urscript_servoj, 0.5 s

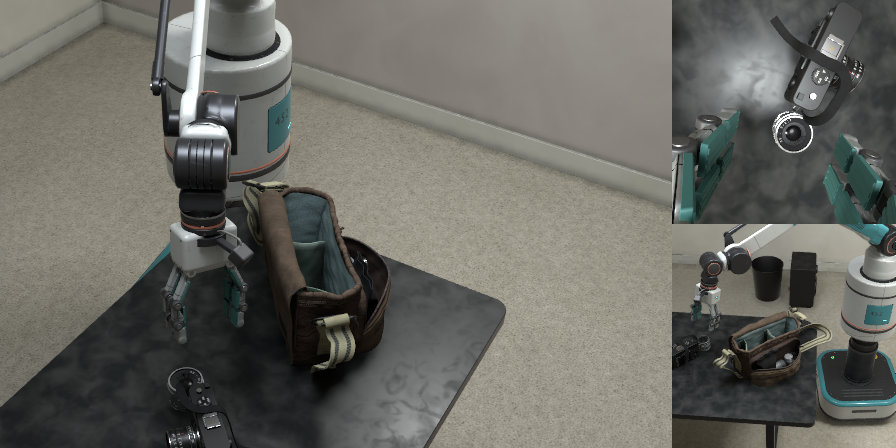R joints 67 58 114 0 78 149, 362 -791 169, 8 -19 -98, -60 -80 10, 80. Torso joints 88. Camera 888 -1733 1204, -26 74 -62, 93 37 5
servoj([1.1748, 1.0110, 1.9948, 0.0015, 1.3632, 2.6019])
rq_move(85)
set_torso([0.088])

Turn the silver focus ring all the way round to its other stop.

servoj([1.2012, 1.2564, 1.8433, 0.0022, 1.5657, 2.7488])
